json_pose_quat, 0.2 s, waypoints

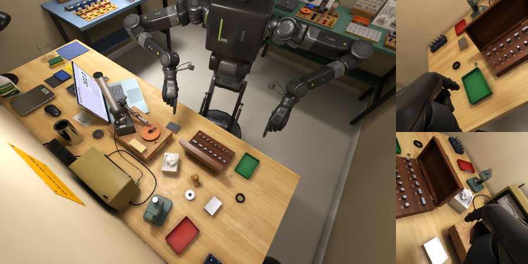R 401 -178 961, 0 0 -100, 92 39 0, 72, tips 15 -12 123, 15 106 123, 7 44 74, -10 40 66, -22 39 60. L 347 319 951, 0 0 -100, -98 21 0, 72, tips 15 12 123, 15 -105 124, 6 -44 74, -10 -40 66, -22 -39 60. Base. Camera 976 143 1712, -51 -16 -84, -36 93 4
{"right": {"position": [0.401, -0.178, 0.961], "rotation": [0.001, 0.554, 0.832, 0.001], "gripper": 0.072, "thumb": [0.015, -0.012, 0.123], "index": [0.015, 0.106, 0.123], "middle": [0.007, 0.044, 0.074], "ring": [-0.010, 0.040, 0.066], "little": [-0.022, 0.039, 0.060]}, "left": {"position": [0.347, 0.319, 0.951], "rotation": [0.001, -0.630, 0.777, 0.002], "gripper": 0.072, "thumb": [0.015, 0.012, 0.123], "index": [0.015, -0.105, 0.124], "middle": [0.006, -0.044, 0.074], "ring": [-0.010, -0.040, 0.066], "little": [-0.022, -0.039, 0.060]}, "base": [0.000, 0.000, 0.000]}

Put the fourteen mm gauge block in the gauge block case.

{"done": true}
